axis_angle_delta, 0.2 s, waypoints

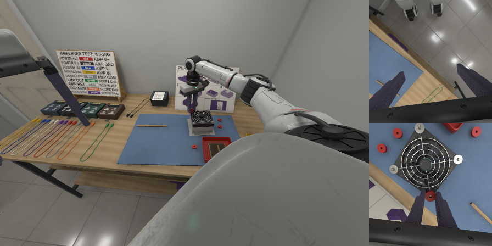R 507 -523 105, 0 0 -100, 24 97 0, 24. L 441 15 363, 0 0 -100, 0 100 0, 128. Base. Head -47 43. Camera 127 -60 550, 50 -53 -68, -73 -69 0

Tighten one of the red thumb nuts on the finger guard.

right rotation: 0.00 0.00 -1.00 27.5; gripper: 0.0
left position: 0.0 0.0 0.0
base: 0.0 0.0 0.0
